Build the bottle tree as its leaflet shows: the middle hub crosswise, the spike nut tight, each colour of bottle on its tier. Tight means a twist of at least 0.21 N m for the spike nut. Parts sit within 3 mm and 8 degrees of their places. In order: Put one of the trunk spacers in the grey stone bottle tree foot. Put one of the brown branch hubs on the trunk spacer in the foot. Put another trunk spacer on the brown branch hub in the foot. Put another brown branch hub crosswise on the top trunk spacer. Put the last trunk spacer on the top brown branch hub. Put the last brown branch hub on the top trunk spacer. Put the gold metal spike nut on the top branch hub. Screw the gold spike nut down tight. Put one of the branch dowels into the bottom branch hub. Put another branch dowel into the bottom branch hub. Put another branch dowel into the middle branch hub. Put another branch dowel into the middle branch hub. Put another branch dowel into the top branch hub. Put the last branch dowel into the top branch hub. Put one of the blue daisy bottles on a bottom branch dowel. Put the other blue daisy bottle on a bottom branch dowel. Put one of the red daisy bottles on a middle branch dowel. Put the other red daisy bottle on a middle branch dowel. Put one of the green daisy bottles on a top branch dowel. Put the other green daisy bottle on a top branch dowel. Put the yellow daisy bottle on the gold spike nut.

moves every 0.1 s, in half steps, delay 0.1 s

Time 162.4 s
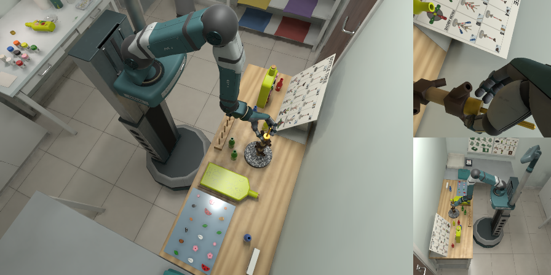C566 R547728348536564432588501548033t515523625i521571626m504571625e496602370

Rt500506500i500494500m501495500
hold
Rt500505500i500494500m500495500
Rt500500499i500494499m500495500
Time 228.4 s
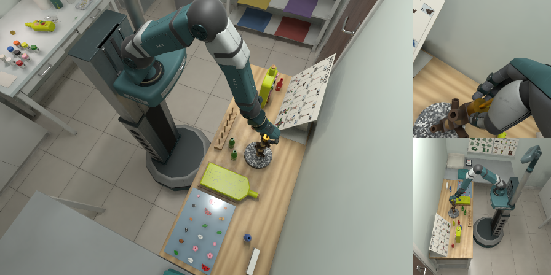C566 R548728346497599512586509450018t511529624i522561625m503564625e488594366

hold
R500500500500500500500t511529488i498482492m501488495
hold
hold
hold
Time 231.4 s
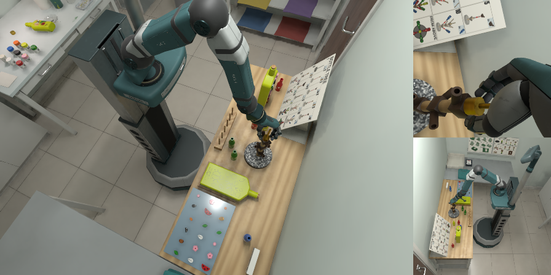C566 R547728346498594465599507512033t514523624i521570625m504570625e489594369

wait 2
Rt501504500i500495500m500495500
hold
Ri500495500m500495500
Rt500503501i500499500m500495500
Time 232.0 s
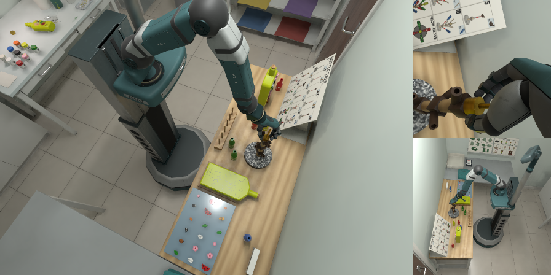C566 R547727346498594465599507512026t515525624i521567626m504567625e489593369

Rm500495500
Rt500499500i500498500m500499500
Rt501511497i499490497m500497498
Rt502522493i499484495m501493497
Rt502525491i499482494m501491496
hold
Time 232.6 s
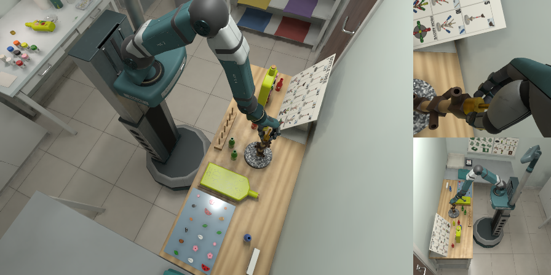C566 R547728346498594465599507512020t515529624i521564625m504563625e489594369

R500500498512514501500t503525491i499481493m500491496
R500502496530540503500
R501502492540558501500t504527490i499480493m500490496
R501502490543566497500t506529488i499480492
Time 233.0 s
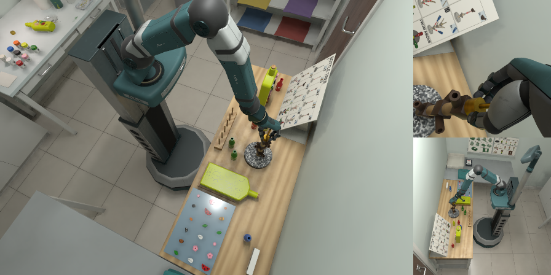C566 R548728346491597480600508494019t513529624i521563625m504563625e489594368

R497502490541572491500i499481493
R495500489540572485500i498482493
R497500492523546489500t510528489m501489496
R498500496500500502500
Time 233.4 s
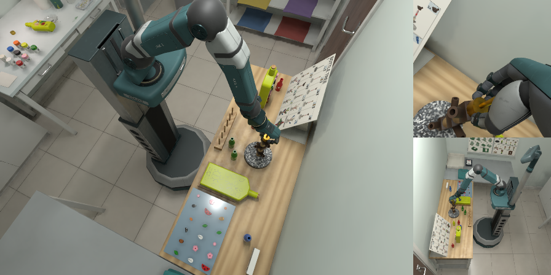C566 R548728346498599512586508449017t508531623i522562625m503564625e488594366

R498500498489476509500t514528489m502488495
R500500498491484507500
R498500498
hold
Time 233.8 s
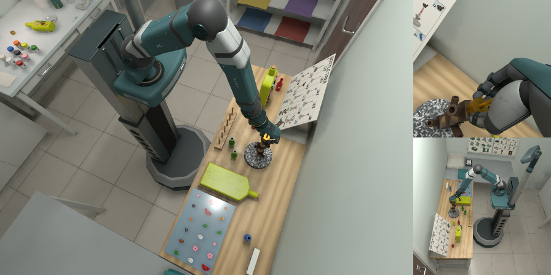C566 R548728346493600507590509457018t511530623i522562625m503563625e488594366

hold
Rt506515496i499490497m501494498
Rt499500500i500499500m500500501
Rt500498500i500502500m500502500
Rt500496500i499504500m500504500
Rt502494500i499506500m500507500
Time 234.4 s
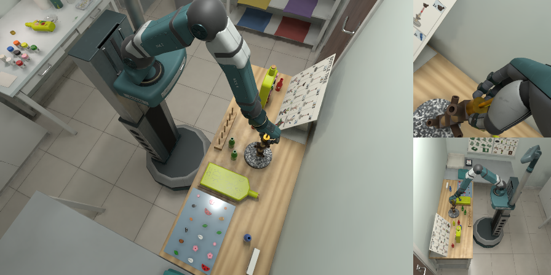C566 R548728346493600507590509457022t511528624i522565626m503565625e488594366

R500500498500500500500t503495501i499506500m501506500
Rm501503500
R500500500t502500500i500501500m501500500
hold
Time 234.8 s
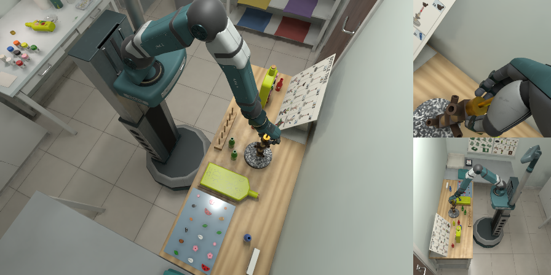C566 R548728346493600507590509457033t514523624i521571626m504571625e488594366

Ri500499500
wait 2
R500470500t501502500i500498500m500499500
R500440500t501510498i499493498m500496499
R500420500t501503500i500497500m500498500
R502416502t501510498i500493499m500496499
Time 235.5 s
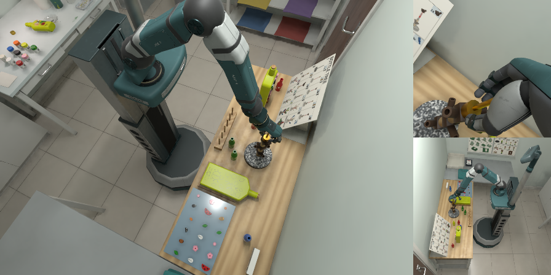C566 R548722346493600507590509457027t515527624i521567625m504569625e485589367

R516430518496492498500t500500501i500500501m500499500
R524458539495484495500t500507499i500495499m500496499
R502510567495482495500t499495502i500503501m500500501
R474556588496480496500t499495501
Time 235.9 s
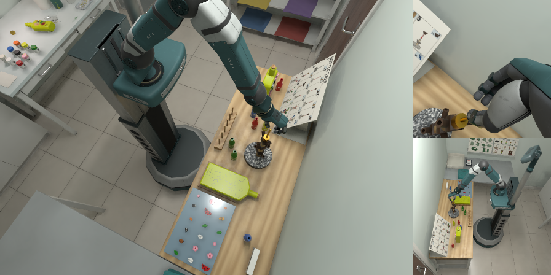C566 R550708350495600504592506462017t516532623i521563625m504566625e478581372

R455578593496480496500
R445580594498482496500i500501500
R441578594500482498500
R441578592500480500500
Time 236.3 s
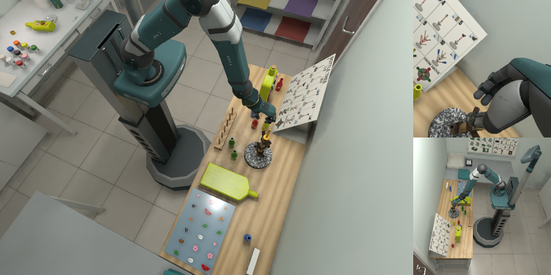C566 R542722368498600501597502475024t515528624i521566626m504566626e485586378

R441578592500478498500
R439578592500478498500
R439578594500476498500
R439578592500476498500
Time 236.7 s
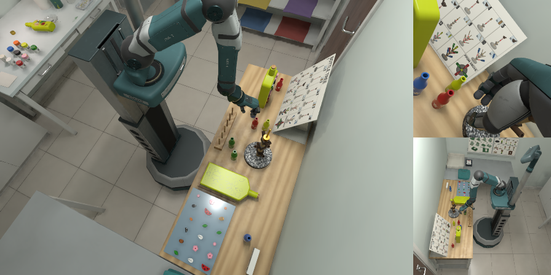C566 R529739387499600500600501491024t515527624i521566626m504566626e496598386

R444570584500476498500
R451560575500478500500
R463546556500482500500
R475532539502488500500
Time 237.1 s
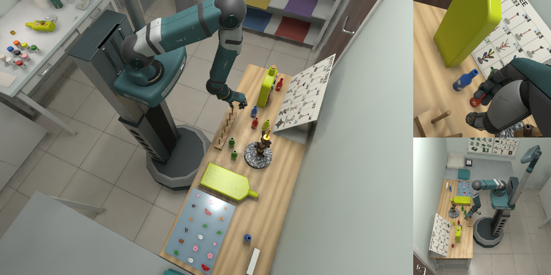C566 R517754404500600499600500509024t515527624i521566626m504566626e504614399

R488514521
R495504507
hold
hold
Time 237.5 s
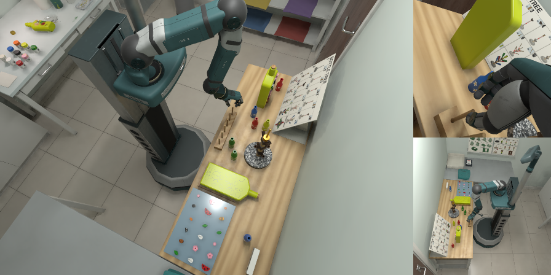C566 R514758409500600500599500514024t515527624i521566626m504566626e505619404

R500520496500500500500
R501542492500502500500
R501544494
R500534496
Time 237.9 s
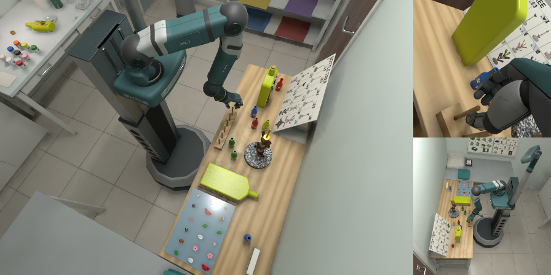C566 R514764408499600500599501513024t515527624i521566626m504566626e507624403

R498520498
hold
hold
hold
Rt500505500i500494500m500494500
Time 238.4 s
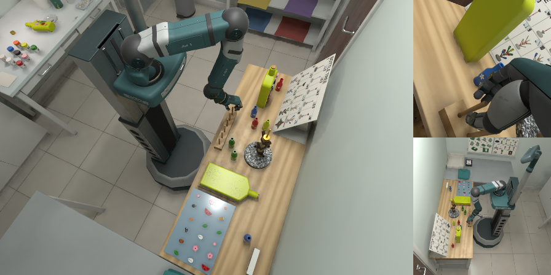C566 R514767408500600500599500513024t515527624i521566626m504566626e508629403

hold
Rt500505500i500494500m500494500
Rt500504500i500494500m500494500
Rt500504500i500494500m500494500
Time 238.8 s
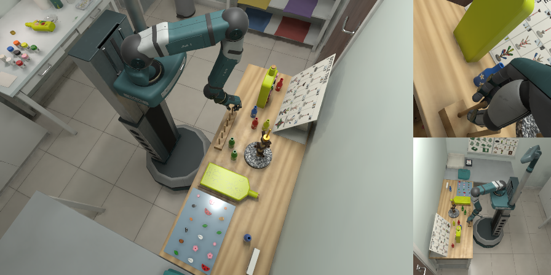C566 R514767408500600500599500513012t515533624i521560626m504560626e508629403

Rt500504500i500494499m500494499
Rt500505500i500494499m500494499
Rt500505500i500496500
R500488500t500501500i499500500m500500499
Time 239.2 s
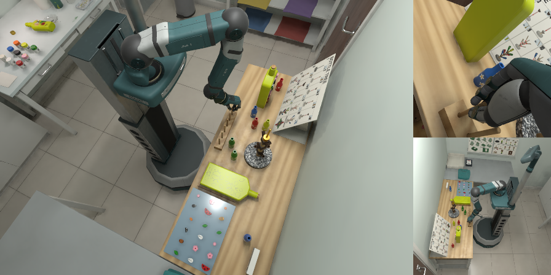C566 R514767408500600500599500513001t515537625i521553625m504553625e508629403

R500464500t500503498i500499499m500500499
R505448495502504500500t500505498i500498499m500497499
R514442486504512504500i500497500
R532440467509526509500i500497499
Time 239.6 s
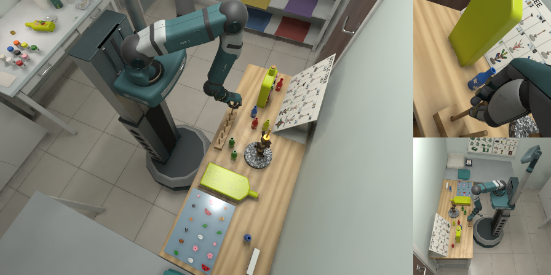C566 R515759407499600501599501510000t515538624i521552625m504553625e506622403

R553440446514542516500
R567442429518550518500
R576442418516552516500
R579444413513546514500
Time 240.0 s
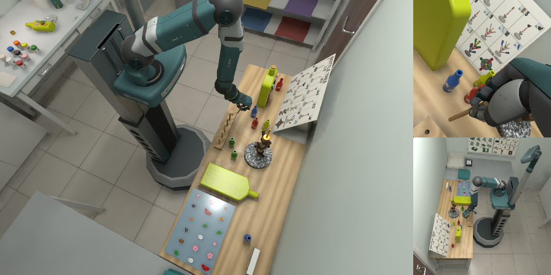C566 R526746396491599514597512480000t515538624i521551625m504552626e500605393

R577448410509538511500
R577452406505530509500
R578454404503524508500
R578458404503520506500
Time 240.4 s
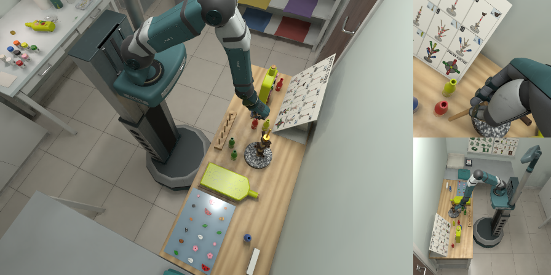C566 R543735378488597523587521456000t515538624i521551625m504552626e494596381

R577460406502516504500
R576462404501516506500
R574466400503516508500
R565476393507522511500
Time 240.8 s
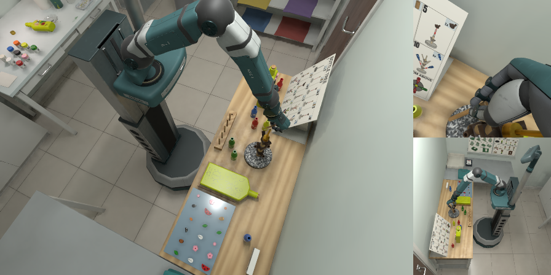C566 R560727358486595527580527446000t515538624i521551625m504552626e493597373

R552492385512532518500
R527516386517540524500
R500538397521546529500
R474556412520550533500
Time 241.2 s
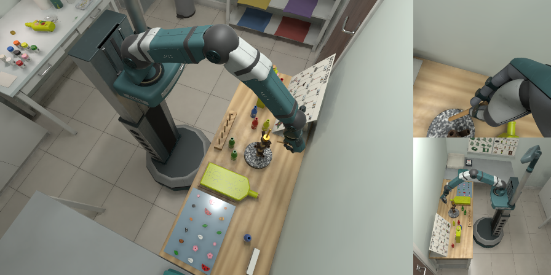C566 R568727335480589541558544432000t515539624i521551625m504552626e496610362

R458566427520552533500
R453566438518548532500
R456562448517544530500
R466552468511532523500
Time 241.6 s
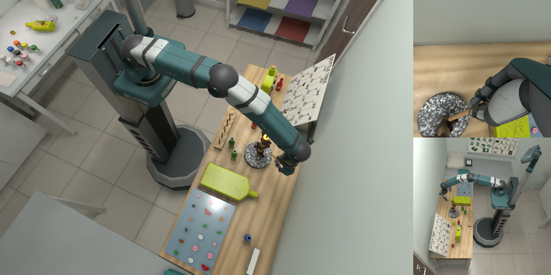C566 R560740321478576561517565426000t515539624i521551625m504552626e497633350

R477540491507518513500
R489526505503508506500
R497512506
hold
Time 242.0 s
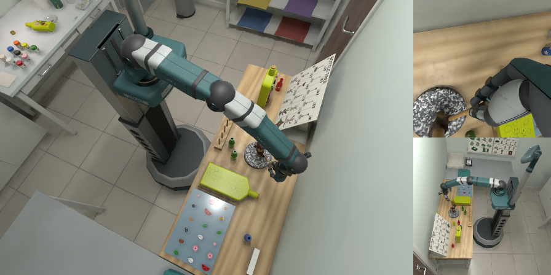C566 R555747319479571567501569428000t515539624i521551625m504552626e496647346

hold
R500498502
hold
hold
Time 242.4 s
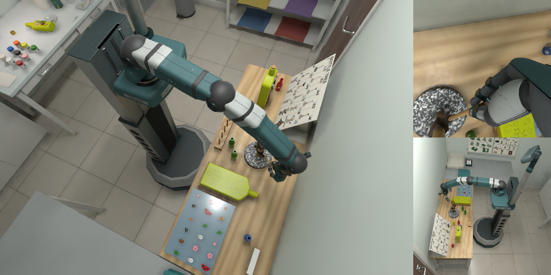C566 R555747319479571567502569428000t515539624i521551625m504552626e496648347

R500502502500496498500
R502502504498492496500
R502502504498492496500
R500502504498492496500
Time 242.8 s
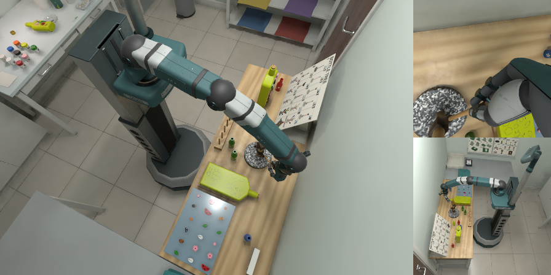C566 R556748320478572566506568427000t515539624i521551625m504552626e496646347

R500502504498492496500
R502502504498490496500
R501504506498490496500
R502504504498492496500
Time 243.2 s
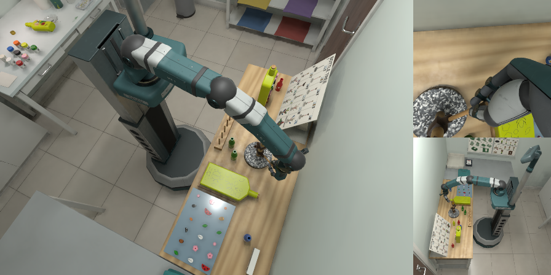C566 R556748321476573564513568427000t515539624i521551625m504552626e497644347

R500504504498494498500
R498504502498496498500
R498506502
R496508502
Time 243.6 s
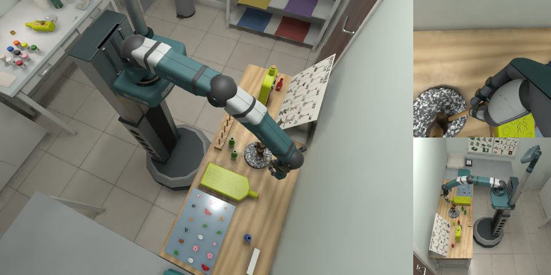C566 R555749321475574562517567427000t515539624i521551625m504552626e497642348

R496508502500500500500
R498506502
R497506506
R497508510
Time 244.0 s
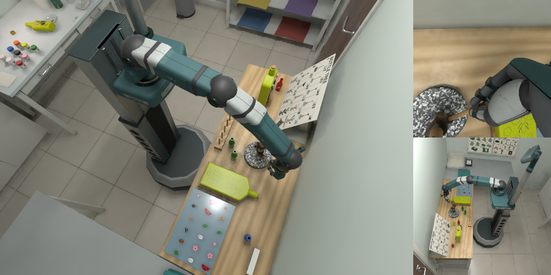C566 R555751322475574562517567427000t515539624i521551625m504552626e497643348

R499510512
R498512514
R496516518
R496518518
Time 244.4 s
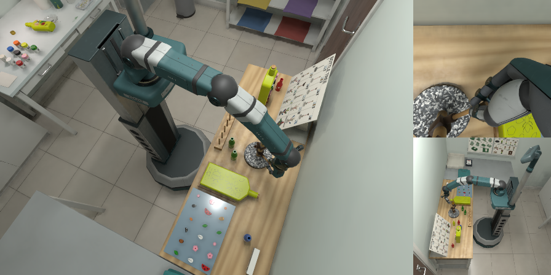C566 R554754324475574562517566427000t515539624i521551625m504552626e497643348

R497512512
R498504504500502500500
hold
hold
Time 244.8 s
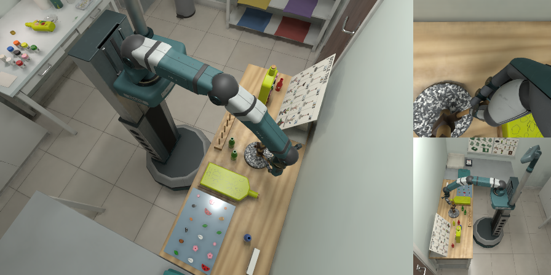C566 R554756326475574562516566427000t515539624i521551625m504552626e498643349

hold
Rt500499500i500503501m500502500
Rt500492500i500511501m500509500
Rt500488500i501513501m500513500
Ri500513500m500512500
hold
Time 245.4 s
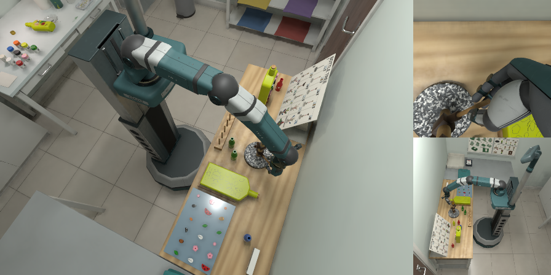C566 R554756327475574562516566427017t515531624i522562626m504563625e498642349

Ri499504500
hold
hold
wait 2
R506480483500502500500i500499500m501499500
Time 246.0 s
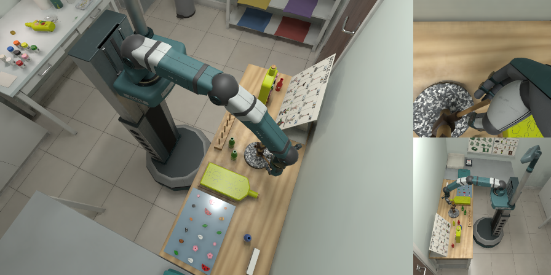C566 R554756326475574562516566427026t515527624i521567626m504567626e498642349

R516458470502502502500
R533442480504494504500m500499500
R548438500505484507500
R551436526505476505500
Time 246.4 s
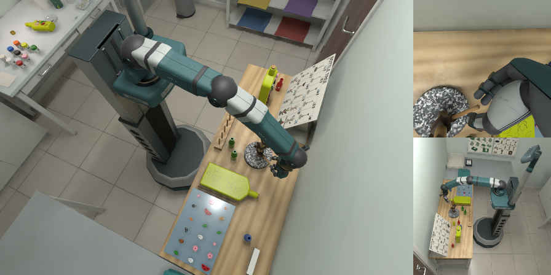C566 R559746322472573563517568429025t515527624i521566626m504566625e498644349

R538438557502466496500
R523442577497460488500
R500460583494462481500
R482478583491464477500
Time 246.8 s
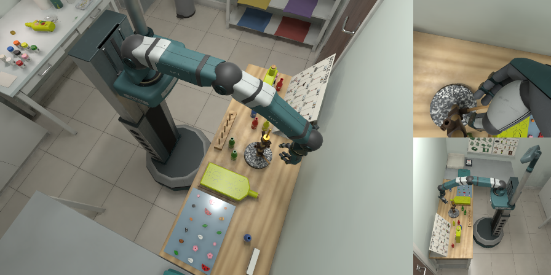C566 R565734335461575554537566435025t515527624i521566626m504566625e501637355

R472488583491466475500
R460492600487460470500
R448498617484454464500
R441500624483452460500
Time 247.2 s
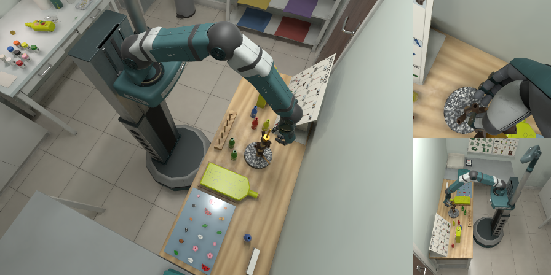C566 R559732354465587536568550446025t515527624i521566626m504566625e498611366

R437506624483452460500
R432514619482452464500
R424524612484454466500
R418536601487460470500
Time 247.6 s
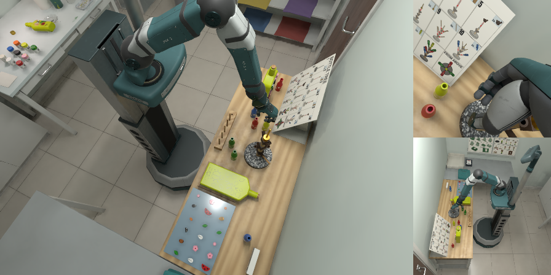C566 R546734378483598513594520471025t515527624i521566626m504566625e494596380

R409550588489464475500
R405562571492470481500
R403568555493476487500
R411568538497484494500
